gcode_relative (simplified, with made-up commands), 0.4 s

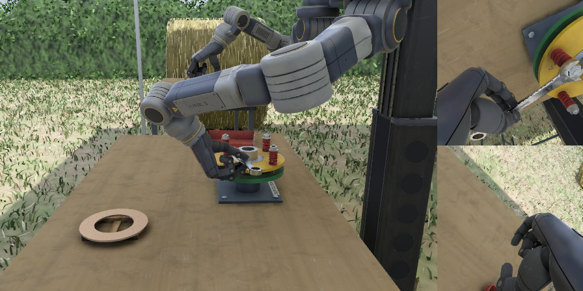R 429 -271 272, 0 0 -100, 98 18 0, 17, tips 17 24 107, 17 70 108, 6 43 74, -10 40 66, -21 39 59. L 338 170 147, -94 -29 -17, -17 -2 99, 0, tips 16 -39 125, 21 -55 125, 4 -54 124, -10 -37 59, -21 -37 54. Base. Camera 412 994 424, -2 -96 -28, -100 2 -1

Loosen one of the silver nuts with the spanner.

T1 G91 G1 X0.3 Y0.6 Z0.0 A0.0 B0.0 C0.0 S17.3
T2 G91 G1 X-15.5 Y-6.4 Z-0.4 A0.0 B0.1 C9.1 S0.0
